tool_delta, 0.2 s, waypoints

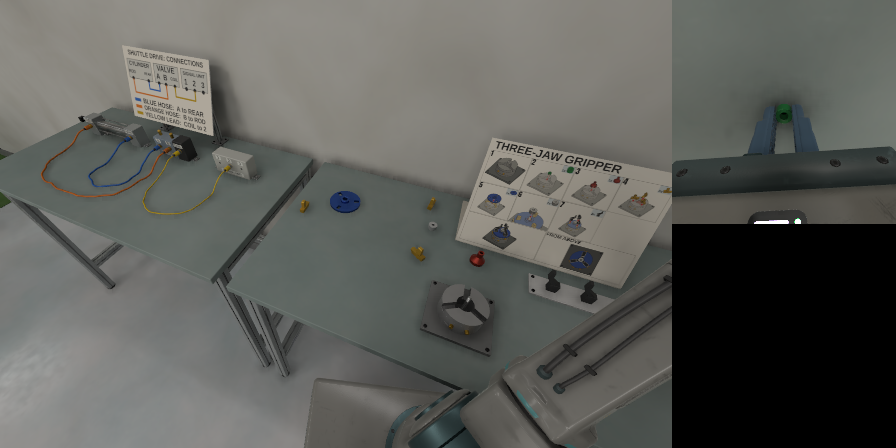R 632 655 208, 0 100 0, -91 0 41, 16. Base. Camera 675, 0 73 68, 100 0 0

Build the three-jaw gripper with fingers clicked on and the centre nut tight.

R504531473500500500484 B500500500
